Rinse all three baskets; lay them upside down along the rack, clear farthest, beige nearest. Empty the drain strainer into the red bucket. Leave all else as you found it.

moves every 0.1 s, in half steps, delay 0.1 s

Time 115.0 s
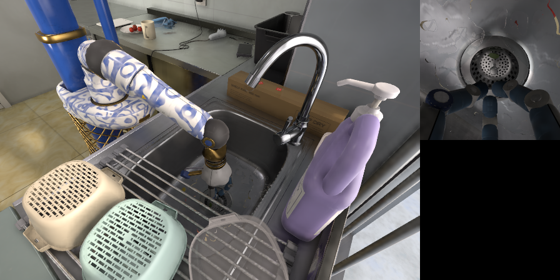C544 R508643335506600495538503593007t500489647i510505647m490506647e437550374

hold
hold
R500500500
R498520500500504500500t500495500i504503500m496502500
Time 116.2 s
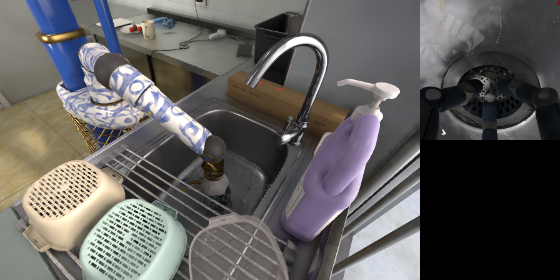C544 R507658336506600494546502589020t500482647i515509647m484509647e439558373

Rt500505500i495497500m505497500
hold
R500502500t500505500m506497500
Rt500505500i495497500m506497500
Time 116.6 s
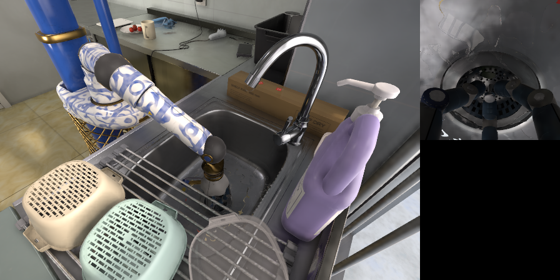C544 R507658336506600494546502589014t500485647i512507647m487507647e439558373

Rt500506500i495497500m502499499
Rt500503498i495497497m505497497
Rt500505496i492495494m509495494
Rt500507495i490494492m512493492
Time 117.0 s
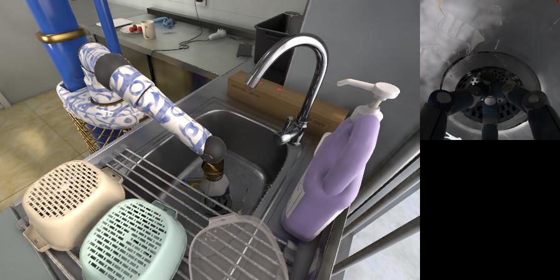C544 R507658336506600494545502589004t500490646i508504647m491505647e439558373

Ri491495494
Rt500505498i493497497m508496496
R500496500t500504498i494498497m507497497
R500492500
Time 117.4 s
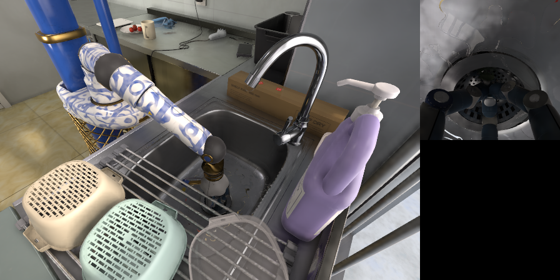C544 R507658336506600494545502589002t500491645i507503645m492504645e439558373

R500480500m507496496
R500462500
R495438507500508498500e482458500
R491418518502524498500
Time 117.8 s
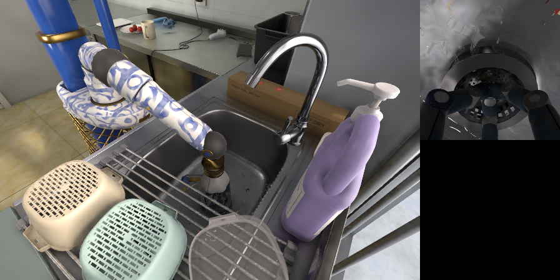C544 R507652336506600494546502589002t500491645i507504645m492504646e439555373

R487404527504534497500
R485398529504538499500t500506497i492496495m509495494
R485398529504540499500t500507496i490495494m511494493
R487400529504540499500
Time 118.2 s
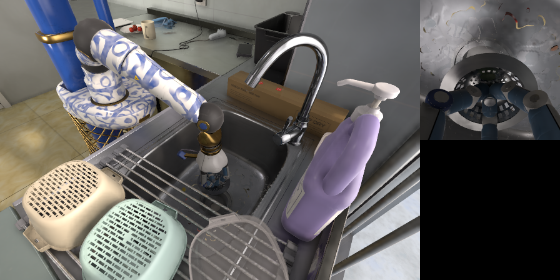C544 R504633341507600493566500575002t500491645i507504645m492504645e433540376

R486400531506540499500
R482402532506538497500
R476408535504536497500
R467418537502532498500
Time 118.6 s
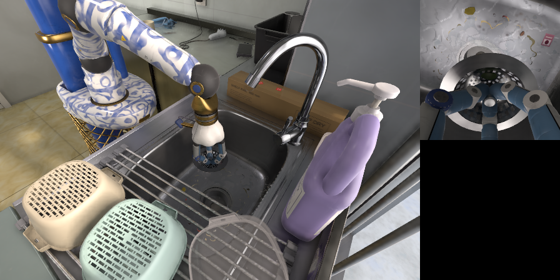C544 R501612347508599493584497554001t500491645i507504645m492504645e428525384

R459430541499528496500
R450436545499524494500
R438446549498522492500
R431458552496518493500
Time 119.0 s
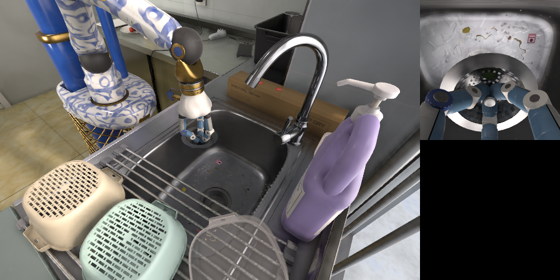C544 R492598356510599490593494536001t500491645i507504645m492504645e419510395

R424468558494512491500
R414476562492510491500
R406484563492508491500
R402488564492504491500
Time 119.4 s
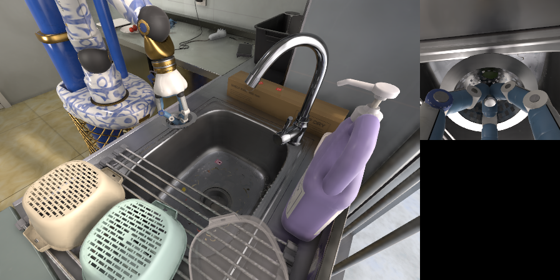C544 R476592368516597484595489528001t500491645i507504645m492504645e405497414

R401490564490504490500
R402492562490504490500
R426492549493504493500
R462494526497502496500
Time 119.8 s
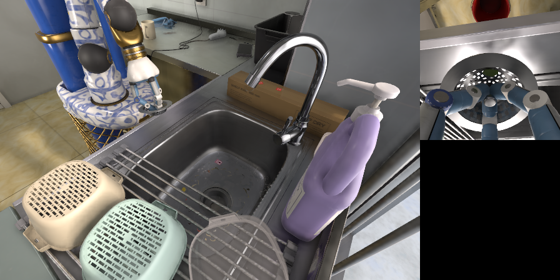C544 R456590381523594475595483526001t500491645i507504645m492504645e397492448

hold
Rt500505497i492496495m509495495
Rt500504498i494497497m507496496
B496501500
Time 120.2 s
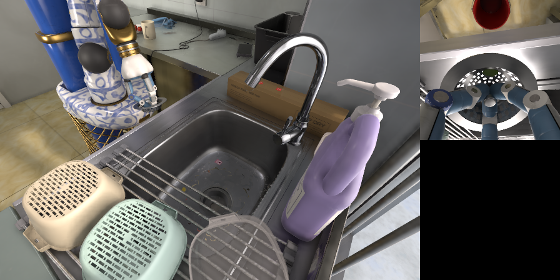C544 R454589383524594475595482526001t500491645i507503645m492504645e395493456

B485503500
B471507500
B458510500
B450511500
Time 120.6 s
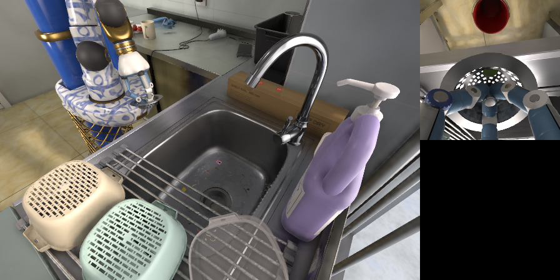C544 R448589389524594475595483526002t500490645i507503645m492504645e391493461

B447511500
B451511500
B461509500
B476506500
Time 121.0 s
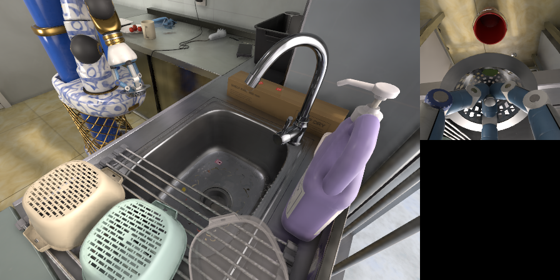C544 R435589406524594475595483526002t500490645i507503645m492504645e378493477

hold
R502502498
hold
hold
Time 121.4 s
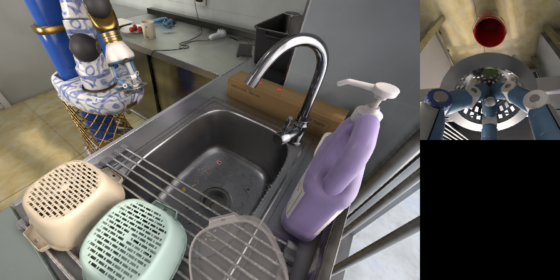C544 R432590409524594475595483526002t500490645i507503645m492504645e374493482

hold
hold
R500502500
R500510500e500510500
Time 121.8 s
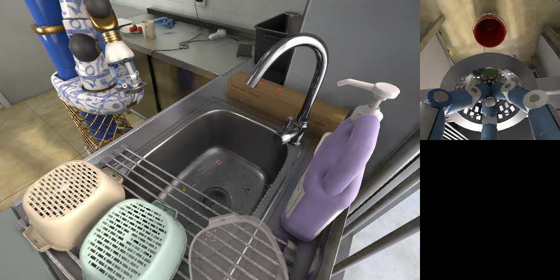C544 R432589409524594475595483526002t500490645i507503645m492504645e374493482

R500522500e500524502
R500534500e500538502
R500546500e500542498
R500554500e500542492
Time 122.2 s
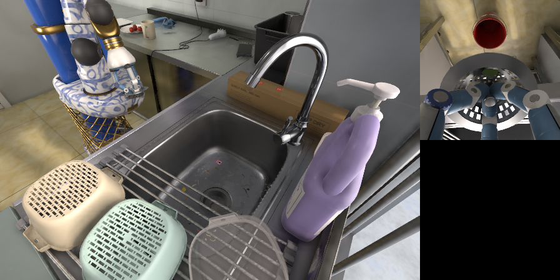C544 R432595409524594475595483526002t500490645i507503645m492504645e374497482

R500550500e501542496
R500544500e500544500
R500540500e498544502
R500542500e500544502
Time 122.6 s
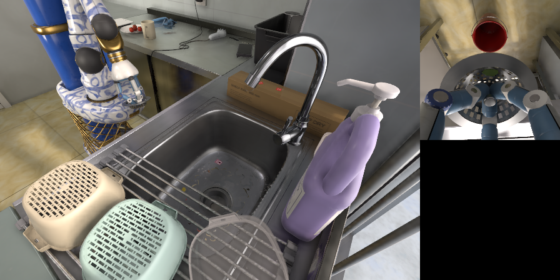C544 R432606409524594475595483526002t500490645i507503645m492504645e374506481

R500542500e500544502
R500544500e500544500
R500542500e498544500
R500544500e500544500
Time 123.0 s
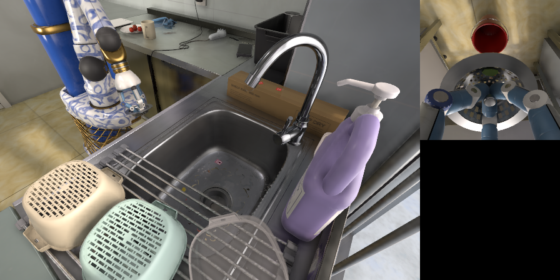C544 R432615409524594475595483526002t500490645i507503645m492504645e374515481

R500544500e500544500
R500542500e500544502
R498536500e499544504
R500528500e498544509
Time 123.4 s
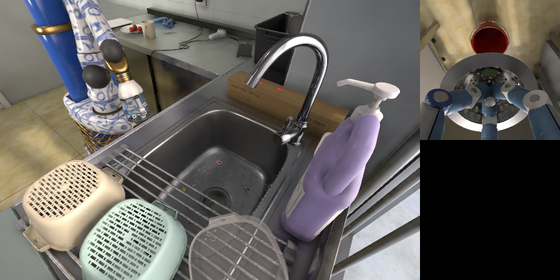C544 R432623409524594475595483526002t500490645i507503645m492504645e374525481

R500516500e499526506
hold
hold
hold
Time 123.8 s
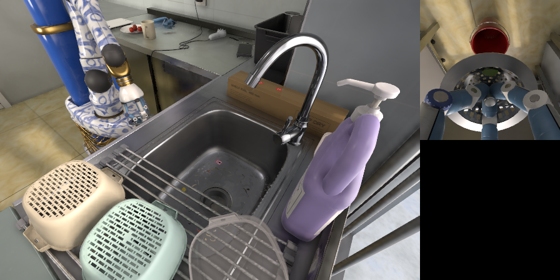C544 R432627409524594475595483526002t500490645i508503645m492504645e374530482

R500500500
Rm506496497
R502526487506502499500
R502566467516506497500
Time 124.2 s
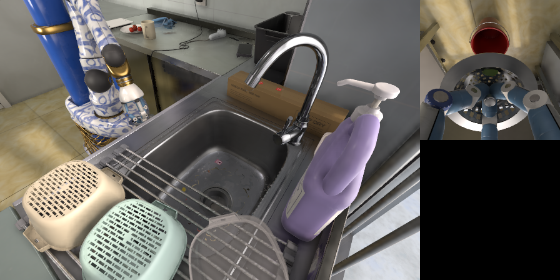C544 R432627409524594475595482525002t500490645i507503645m492504646e374530482

R505594454521508494500
R513600455520510490500t500506497i493496496m508495495
R522602455516510487500t500507497i492495495m510494494
R530600455511510486500t500508496i490495494m511494493
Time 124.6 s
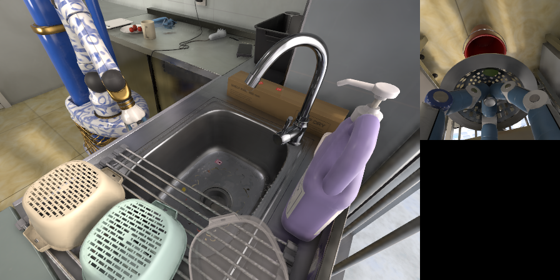C544 R434646400528595488595474517002t500490645i507503645m492504646e377530456

R534596455506510487500
R540594453502510487500
R544592453496510489500
R546592452490510490500
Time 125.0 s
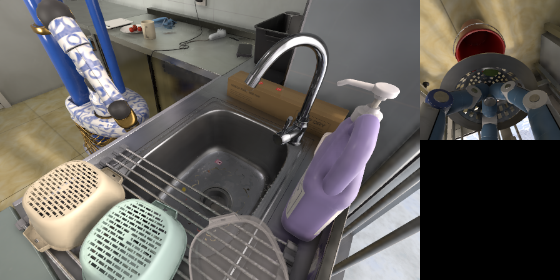C544 R442667391535593490593466509001t500491645i507503645m492504645e381539427

R546590454486510491500
R548588456482510491500
R563598449471514487500
R584610439456518484500e610620450
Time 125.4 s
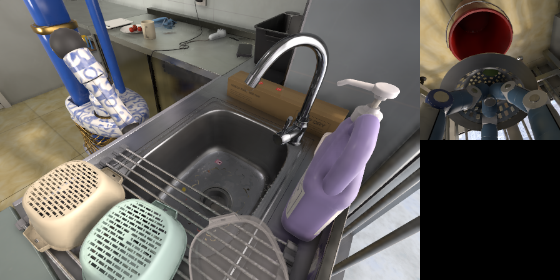C544 R452686381540589478592460507001t500491645i507503645m492504645e393554410

R595610432441520479500
R594592431426520474500
R577560444416516468500
R556536463413510460500
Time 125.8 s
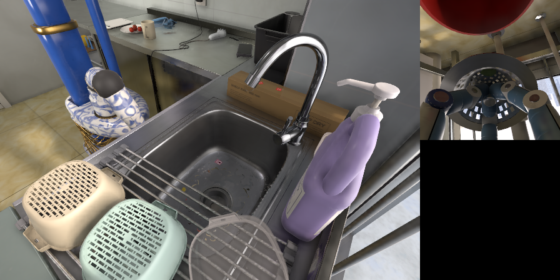C544 R472706365548564439586450515001t500491645i507503645m492504645e416583402

R533516479413502454500
R516508489417494451500e532692526
R502502500419486449500
R490500510421478448500
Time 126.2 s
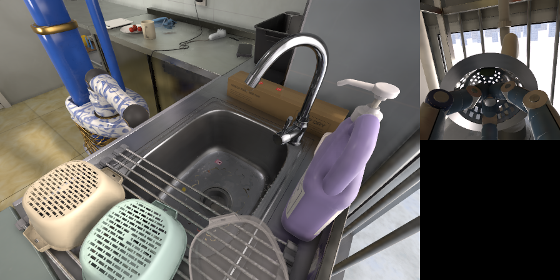C544 R478708360559504419568444547001t500491645i507503645m492504645e429620406

R487500517439480461500
R492498514472488481500
Rt500506497i492496495m508495495
R500498500498500498500t500505497i494497496m507496496
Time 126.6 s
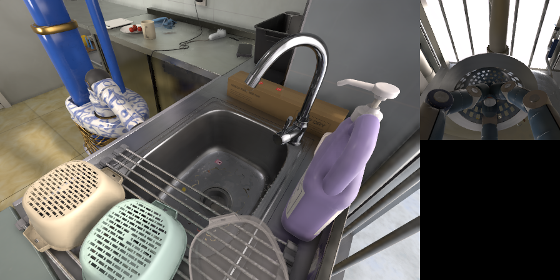C544 R477706363564466431550450571001t500491645i507503645m492504645e427647413

Rt500504498i494497497m506496497
hold
Ri494497497
hold
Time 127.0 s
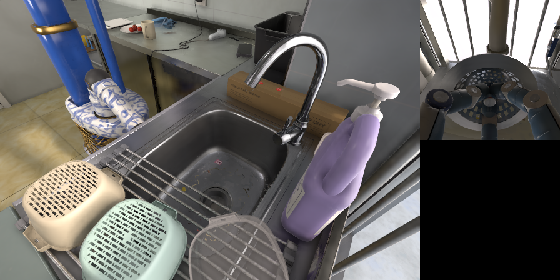C544 R477706363564465432549451572002t500490645i507503645m492504646e426648413

hold
hold
R500498500502500502500
R504494497512500510500
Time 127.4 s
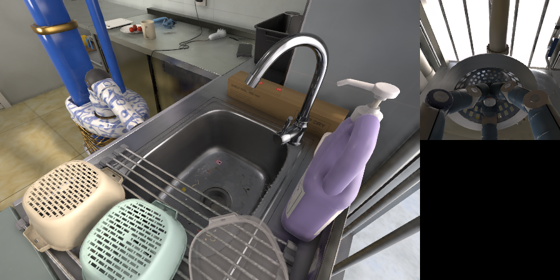C544 R477706363564465432550451572002t500490645i507503645m492504646e426648413

R507488495522500520500
R507480495527498525500t500505497m508496495
R504478497528498527500t500506496i492496495m509495494
R498474502528500527500t500507496i491495494m510494493
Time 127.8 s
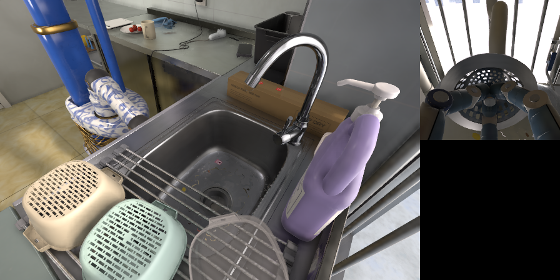C544 R478704362568486428556448564002t500491645i508503645m492504646e429635410

R495472505530500527500t500508496i490495494m510494493
R493470507529500525500m510494494
R490470510529500525500e491392496
R486468513530500527500e484390499
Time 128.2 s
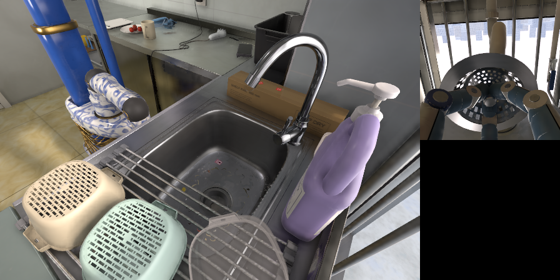C544 R477699363568514428567447553001t500491645i507503645m492504645e431612407

R483466516528498527500
R477464519528498527500
R474462521530500527500
R470460524529500525500
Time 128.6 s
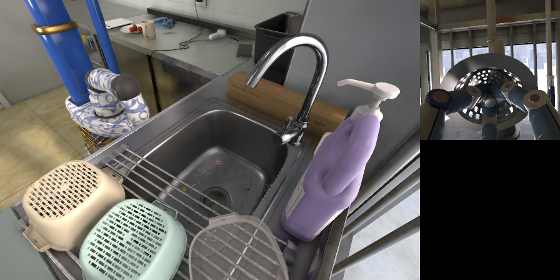C544 R472693367563540434576451542001t500491645i507503645m492504645e427589408

R465458527530500527500
R459456532530500527500
R454454537530500527500
R451452540532500526500
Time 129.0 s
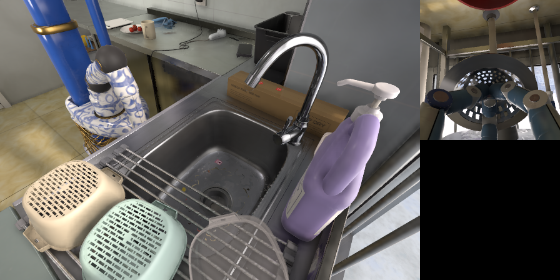C544 R464685374553564444585458532001t500491645i507503645m492504645e419567415

R447448541532500526500
R441442544530500527500
R440438546530500527500
R440430546529500525500
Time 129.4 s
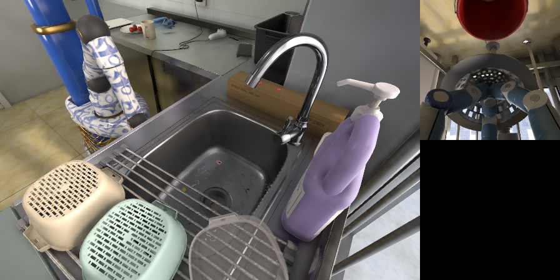C544 R451675383539583460592468524001t500491645i507503645m492504645e407549426

R440424546527500523500
R441418544525500522500
R447412541522500520500
R452406536517500515500
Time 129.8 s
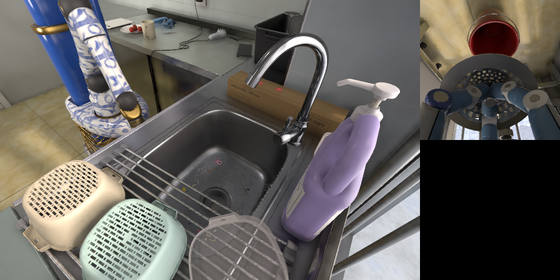C544 R438659394526594476596479519001t500491645i507503645m492504645e391535441

R458404533513500512500
R465400529510500508500
R472394524
R481390516503498504500
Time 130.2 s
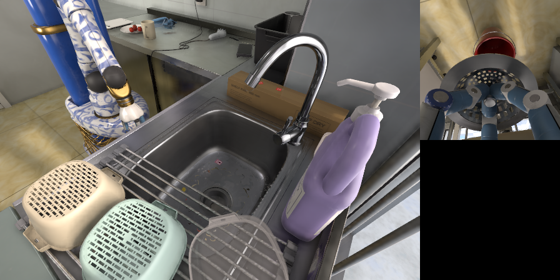C544 R430639401519597483597484517001t500491645i507503645m492504645e377529459

R489388508502496502500
R506390499502496500500
R518390488500494498500i491495495m511494493
R532392477497492496500
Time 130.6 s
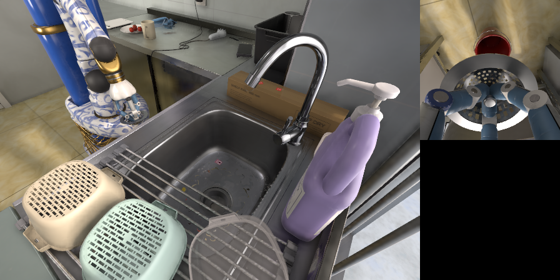C544 R428616403519597484597484519001t500491645i507503645m492504645e368529472

R543400469495492493500
R555410459494490491500
R564422451494490491500
R576442442494490491500
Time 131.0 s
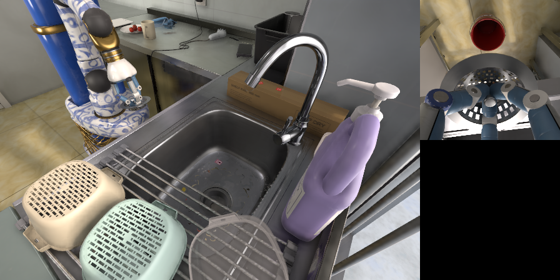C544 R437597396524595482595481526001t500491645i507503645m492504645e369529470

R583460437494490489500
R590484431494490489500
R583500437492492489500
R557506458
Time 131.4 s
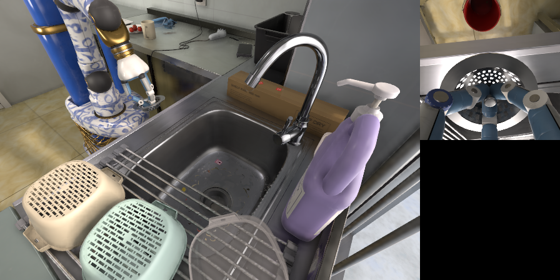C544 R454590383531593481592476532001t500491645i507503645m492504645e379530457

R523502483497498494500
R505498495t500506497i493497496m509495495
Rt500504498i495498497m507496496
hold
